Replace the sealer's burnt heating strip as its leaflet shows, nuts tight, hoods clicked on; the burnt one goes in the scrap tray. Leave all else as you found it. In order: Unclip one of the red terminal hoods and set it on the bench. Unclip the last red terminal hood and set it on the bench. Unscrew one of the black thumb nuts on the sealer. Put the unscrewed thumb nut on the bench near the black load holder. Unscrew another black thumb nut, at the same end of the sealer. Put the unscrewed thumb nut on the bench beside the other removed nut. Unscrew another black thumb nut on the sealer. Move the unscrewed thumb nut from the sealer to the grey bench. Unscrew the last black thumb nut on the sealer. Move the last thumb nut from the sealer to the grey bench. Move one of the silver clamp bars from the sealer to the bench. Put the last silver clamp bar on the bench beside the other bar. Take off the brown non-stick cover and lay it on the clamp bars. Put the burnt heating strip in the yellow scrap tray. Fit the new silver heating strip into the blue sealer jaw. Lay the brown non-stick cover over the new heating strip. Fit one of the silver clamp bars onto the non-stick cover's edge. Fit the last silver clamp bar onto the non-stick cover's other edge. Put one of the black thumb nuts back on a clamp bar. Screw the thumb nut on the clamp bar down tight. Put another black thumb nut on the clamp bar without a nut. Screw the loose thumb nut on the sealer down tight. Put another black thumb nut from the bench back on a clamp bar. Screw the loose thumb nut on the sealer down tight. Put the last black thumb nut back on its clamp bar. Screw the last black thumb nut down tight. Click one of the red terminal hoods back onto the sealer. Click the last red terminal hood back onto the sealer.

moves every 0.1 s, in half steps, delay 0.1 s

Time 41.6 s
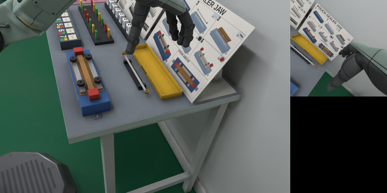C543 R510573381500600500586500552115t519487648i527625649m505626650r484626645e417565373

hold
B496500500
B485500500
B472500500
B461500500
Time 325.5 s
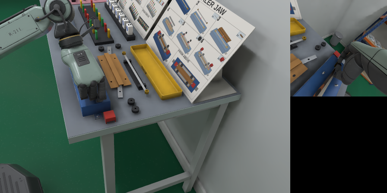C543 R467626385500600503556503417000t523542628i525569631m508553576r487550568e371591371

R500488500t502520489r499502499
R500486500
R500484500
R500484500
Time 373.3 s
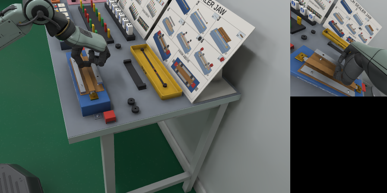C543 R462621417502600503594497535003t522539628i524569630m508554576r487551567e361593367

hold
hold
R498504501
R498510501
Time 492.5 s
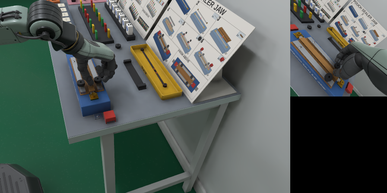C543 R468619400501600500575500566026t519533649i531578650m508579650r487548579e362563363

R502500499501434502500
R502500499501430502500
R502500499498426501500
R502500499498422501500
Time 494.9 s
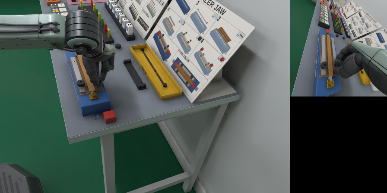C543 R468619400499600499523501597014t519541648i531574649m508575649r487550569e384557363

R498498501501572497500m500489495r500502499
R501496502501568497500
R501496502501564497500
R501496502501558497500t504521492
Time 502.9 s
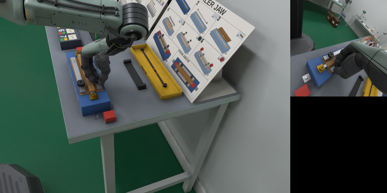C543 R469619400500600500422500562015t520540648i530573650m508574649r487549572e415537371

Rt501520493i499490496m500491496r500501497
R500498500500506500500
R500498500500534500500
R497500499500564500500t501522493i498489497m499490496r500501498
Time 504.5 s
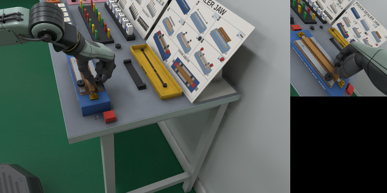C543 R468619400500600500579500561014t519541648i532572649m509575649r487551567e363563363

R501500497499552498500t504525490i497489496
R501500497500552500500t504524491m498486494
R499498498500552500500t504523491i498490496m498487494
R501500497498550501500
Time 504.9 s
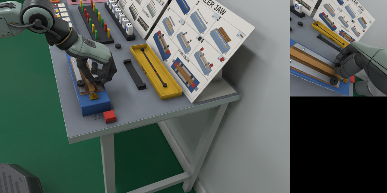C543 R468619401500600501597500525014t518541648i531572649m508575649r487551567e357563363

R501500497498552501500i498490496
R499498498498554501500t506525490i497489496m500487494
R501498497498556501500t508526490i497488496m500486495
R501498497498560501500t508527489m500486494
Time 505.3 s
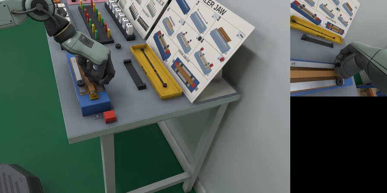C543 R468620401500600500599500485012t516541647i531571649m507575649r487551567e358563365

R501498497498566501500t509527489
R501498497499570503500t509526490
R501498497499574503500t510525491i497490496
R501498497499574503500t510524491m500487494
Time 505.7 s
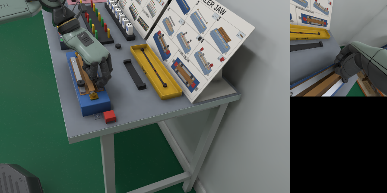C543 R468619401501600501579500439012t515541647i531570649m507575649r487551567e365562371

R498498497499550503500t511522492i497492497m500488495
Rt512521492i498493497
Rt513521493
hold
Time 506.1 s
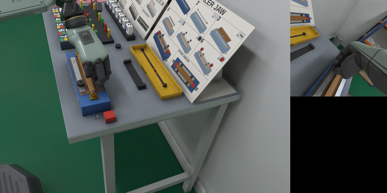C543 R469619401501600501559500419012t514541647i531569649m508575649r487551567e373559377

Rt511517495i498495498m499490496
Rt504507498i499498499m500496498
Rt499500500i499500500m500501500
Rt499500500i500501500
Rt500499500
Ri500501500m500501500
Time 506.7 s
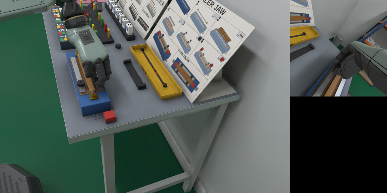C543 R469619401501600501559500419016t513539648i531571649m508577650r487551567e374559377

Rt501498500i500502500m500502500
Rt501497499i500504500m500504500
Ri500504500m500502500
R496502498498500501500i500503500
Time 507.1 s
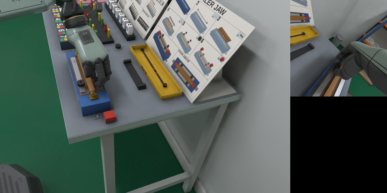C543 R468619401501600501558500419021t514536647i532575649m508580650r487551567e374559377

Rm500499500
Ri500499500
hold
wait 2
R499476503
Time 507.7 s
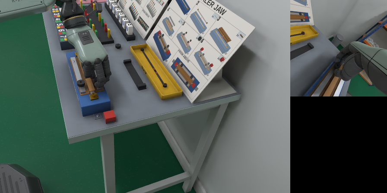C543 R468619401500600500558500419023t514535647i532576649m508579649r487551567e374559377

R499454513500494500500t501497501i499503500m500502500r500499503
R496462548500474500500t503496501i499504500r500498506
R490482583500454500500t504496501i499505500m500502500r500499508
R489492600500444500500t503497501r500499507
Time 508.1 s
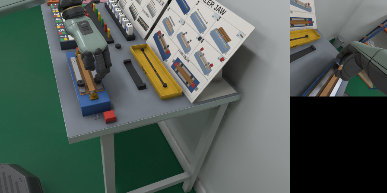C543 R468613406500600500565500424027t515533647i531578649m508580650r487550570e373559378

R490498605500442500500t502499501r500499506
R488500606501442502500t501499501i500501501r500499504
R487500604501442502500
R488500603503442501500r500500502
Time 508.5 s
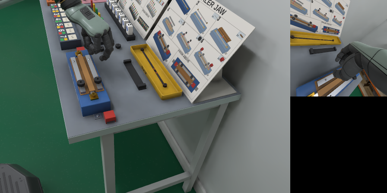C543 R465612429500600499591500459031t519531648i531581649m508581650r487548578e371559381

R490500605504440499500r500500501
R488500606502440499500
R490504605502442499500
R490520598503446501500
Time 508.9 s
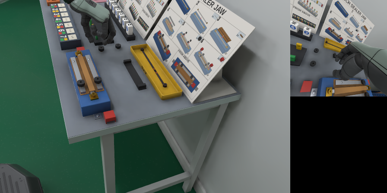C543 R462612452500600499600500504032t519530649i531582650m508581650r487548580e372558386

R491540582503454501500
R495554551504472499500
R499556520504488499500
R499536503
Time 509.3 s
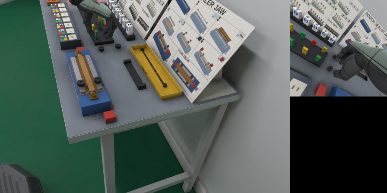C543 R460620469500600499593500536032t519530649i531582650m508581650r487548580e376555392

hold
hold
hold
hold
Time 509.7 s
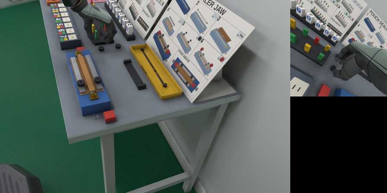C543 R460624470500600500593500538032t519530649i531582650m508581650r487548580e376554392

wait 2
R503500501
hold
R500500500
hold
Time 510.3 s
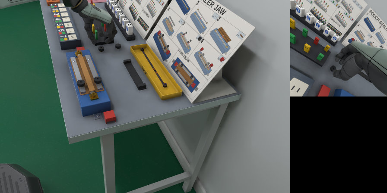C543 R461624470500600500593500538032t519530649i531582650m508581650r487548580e376554392

hold
R500522500
R500542500
R500542500
R500530500500500500500
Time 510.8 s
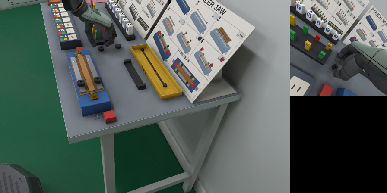C543 R460629470500600500593500538032t519530649i531582650m508581650r487548580e377554392

R500514500
R500502500
hold
Rt501502500i500498500m500499500
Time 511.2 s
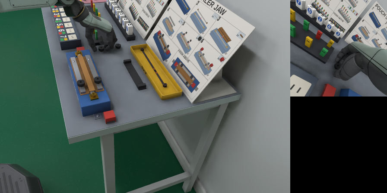C543 R461633470500600500593500538032t519530649i531582650m508581650r487548580e378553393

Rt501505500i500494500m500496500
hold
Rt500505500i500494500m500496500
Rt500504500i500495500m500496500
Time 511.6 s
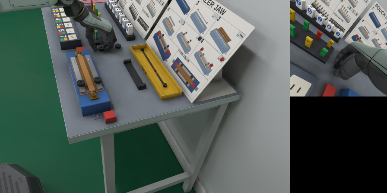C543 R461633470500600500593500538024t520534649i531577650m508578650r487548580e378553393

Rt500504500m500496500
Rt500501500i500499500m500499500
Rt501510497i499494498m500497498r500500498
Rt502519493i498490496m500493496r500500496
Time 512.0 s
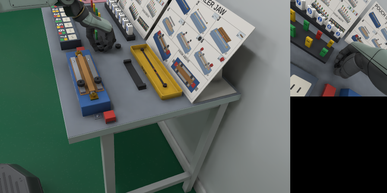C543 R461633470500600500593500538018t520537649i531573651m508575650r487548580e378553393

Rt502522492i498488496m499490496
Rt502521493i498488496r500500496
Rt502523492i498487495m499489496r500500497
R500500500i498486495r500500497
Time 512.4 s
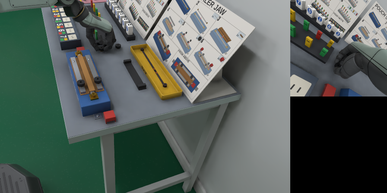C543 R461633470500600500593500538013t520540648i531572650m507574649r487548575e378553393

Rt502525491i498485495m500488495r500501497
Rr500501497
R500496500
R500478500t503523492i497487496m500490496r500501497
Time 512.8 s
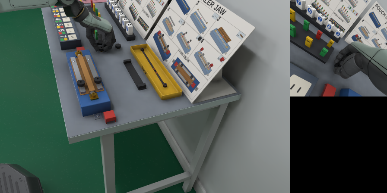C543 R461633470500600500593500538013t519540648i531571650m508573649r487549571e378553393

R500454500t503522492i497488495
R499426498500498500500t502520493i497489496m500491497r500501498
R497414495500492500500t502521493r499501498
R494432483498476501500t502520493
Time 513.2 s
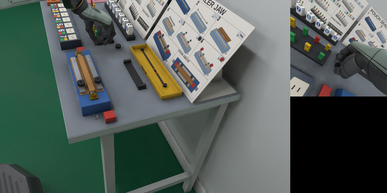C543 R461623470501600500592499538013t519540648i531571650m508573649r487550569e376555391

R491456472498458501500t502519494i498489496m499491496r500501499
R488478467498450501500t502518494
R487492465501450502500i498490496m500492496
R486500464501448502500
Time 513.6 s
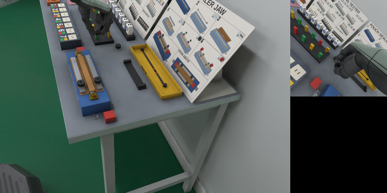C543 R458612465501600500579500562013t519540648i531571650m507573649r486552567e374557385

R487500465500446500500
R486502464498446501500t503521493i498488496m499490496
R488502463499446503500t503523492i498487496
R488500463501444502500t503524491i498486495m499489495
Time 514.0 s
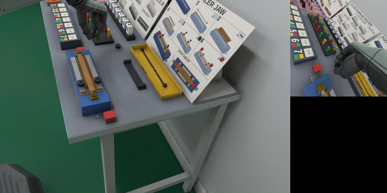C543 R455612457501600500548500588014t519540648i530572650m508574649r487552567e374558379

R487500461501442502500m500490496
R487502461499444503500t503522492i498487495
R488502463498444501500
R486500464498442501500
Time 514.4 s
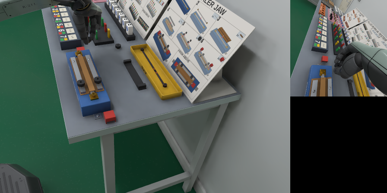C543 R452612449501600500507500600013t520540648i531571650m508573649r487552567e379557377

R485500462499444503500t503521493i497488496
R488500463499444503500m500491496
R486502464498444501500t502520493
R487500461498444501500
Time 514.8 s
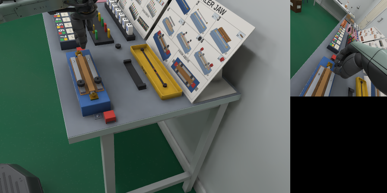C543 R448612441501600501464500593013t520540648i531572650m508573649r487552567e386554378

R487500461498444501500t502519494i498488496m500491497
R486502464497444502500
R486506464497442502500
R488514470498452501500t502518494i498489496m500492497
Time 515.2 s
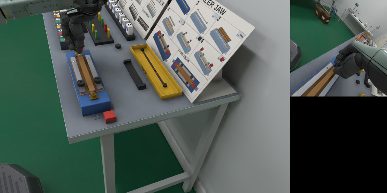C543 R445612432501600501428500569014t520540648i531572650m508573649r487552567e392551380

R492528481498470501500
R495528489498486501500t502517495i498490497m499493497
R497512495498494501500t502516495
R499502498
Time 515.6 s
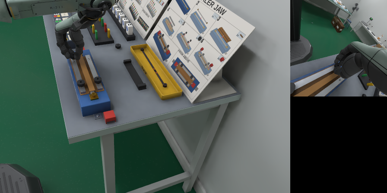C543 R443617428500600501413500549014t520539648i531571650m508573649r487552567e395549382

Rm500494497
hold
R502502499t501515496i499491497
R502506499
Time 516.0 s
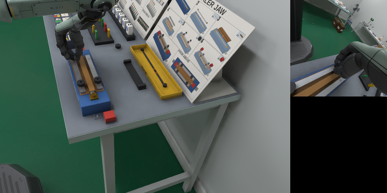C543 R443617427500600500412500548014t520539648i531572650m508573649r487552567e395549382

R500508500t502516495i498490496
R500508500
R500506500500522500500
R502502499500558500500m500493498
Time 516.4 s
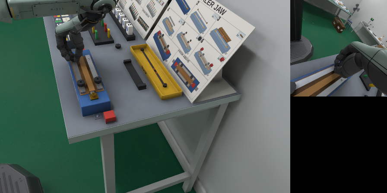C543 R443619427500600500412500548010t520542648i531571650m508573649r487552567e395549382

R502502499502580499500t502515495i498489496m500492497
R500502500502588499500t502517494i498487496m500491497
R500502500500590500500
R500502500499588498500i498488496
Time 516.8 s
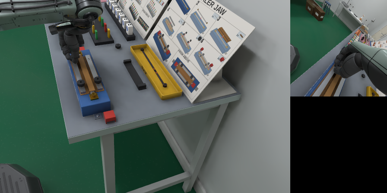C543 R443619427500600500450500586012t520541648i531571650m508573649r487552567e383556374

R500502500501586497500t502517495m500492497
R500502500501582497500t502516495i497489496
R500502500502576499500t502515495i497490496m500493497
R500502500502570499500t502515495m500494497
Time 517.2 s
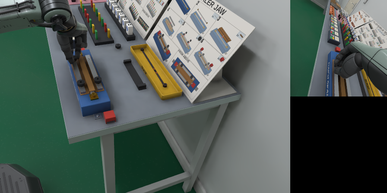C543 R443619427499600499513501599013t520540648i531571650m508573649r487552567e364562366

R500502500499566498500t502514496i498491497m500494498
R500502500499562498500t502516495i498490497
R499502498501556497500t502519494i498489496m499492497
R499502498501552497500
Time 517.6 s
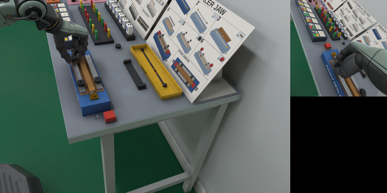C543 R442619428499600500560501580014t520539648i531572650m508573649r487552567e352564362

R500502500499550498500t502518494
R500502500500548500500t502517494m500493497
R500502500500548500500
R500502500500550500500
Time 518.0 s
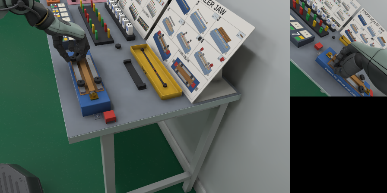C543 R442619428500600500586500551013t520540648i531571650m508573649r487552567e347564360

R500502500500552500500t502519494i498488496m500492497
R500502500500554500500t502521493m500491496
R500502500500556500500i497487496
R500502500498558501500
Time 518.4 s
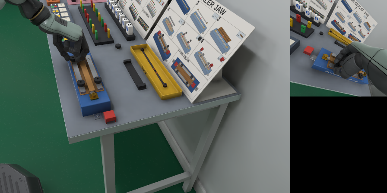C543 R442619428500600501599500513013t520540648i532571650m508573649r487552567e349564362

R501502502498562501500t502520494i497488496
R501502502498570501500
R500502500498576501500t502518494i498489496m500493497
R501502502498580501500t502517494i498490496
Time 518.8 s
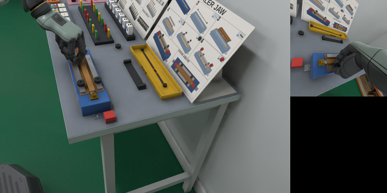C543 R443619428501600500594500465013t519539648i531571650m508573649r487552567e355563370

R501502502499582503500t502516495m500494498
R501502502501584502500i498491497
R501500502498568501500t503518494i498490496m499493497
R500498500498532501500i498489496m499492497
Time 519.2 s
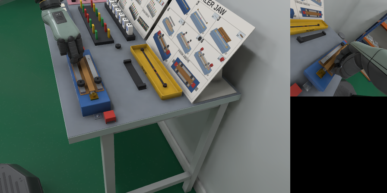C543 R443619428501600501554500416013t519539648i531571650m508573649r487552567e367559385

R500496500
R500492500501500502500t504519494i497489496
R500492500
Rt503519494
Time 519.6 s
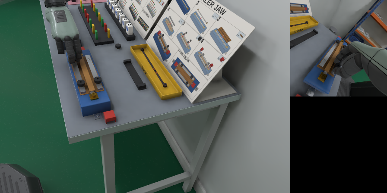C543 R443618428500600500541500409013t519540648i531571650m508573649r487552567e371557389

hold
Rt502518494
hold
R500496500t502517495i498489496m500493497
R500498500
R500500500t501509497i499494498m500496498
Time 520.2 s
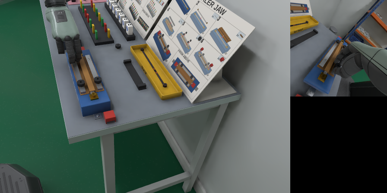C543 R443618428500600500541500409013t520540648i531571650m507573649r487552567e371557389

Rt500501500i500499500m500499500
Rt500499500i500501500m500501500
hold
Rt500500499i500501500m500501500
Rt500499500i500501500m500501500
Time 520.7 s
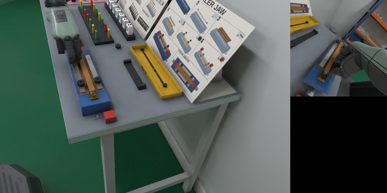C543 R443618428500600500541500409017t519538648i531573650m507575650r487552567e371557389

Rt500496500i499504500m500504500
Rm500505500
Rt501498500
Ri500502500m500501500r500498505
R499500498500484500500r500498506
